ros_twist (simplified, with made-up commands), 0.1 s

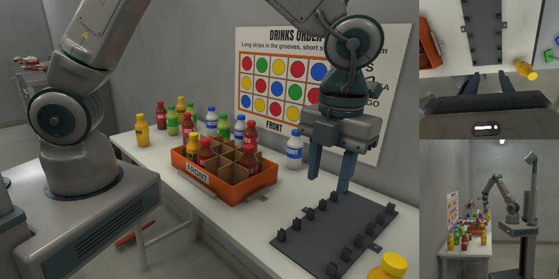R 218 -477 186, 0 1 -100, -33 -94 -1, 43. Base. Camera -226 -519 434, 77 50 -39, 53 -85 -2

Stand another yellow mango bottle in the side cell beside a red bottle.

twist: {linear: {x: -0.138, y: -0.177, z: 0.010}, angular: {x: 0.00, y: 0.00, z: 0.00}}
gripper: {position: 0.043}
cmd_vel: {linear: {x: 0.000, y: 0.000}, angular: {z: 0.00}}
